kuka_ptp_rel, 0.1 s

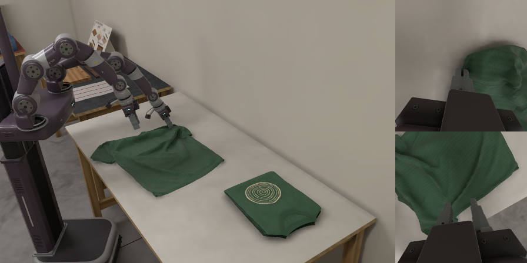R joints -18 25 26 93 -5 23 12, 490 -56 246, 22 4 -98, 17 -98 0, 39. L joints 13 69 27 53 1 9 10, 600 311 30, 35 8 -93, 39 -92 7, 3. Torso joints 826. Base. Camera 884 -1691 1137, -5 86 -50, 100 3 -6

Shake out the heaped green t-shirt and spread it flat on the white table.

R: PTP_REL {A1 -0.04, A2 0.12, A3 -0.04, A4 -0.13, A5 -0.03, A6 0.09, A7 0.06}
L: PTP_REL {A1 0.01, A2 0.09, A3 0.01, A4 -0.06, A5 0.76, A6 -0.18, A7 -1.25}
L: GRIP(2.6)
SET_base({forward 1.7, left -2.1, turn_left 0.34})
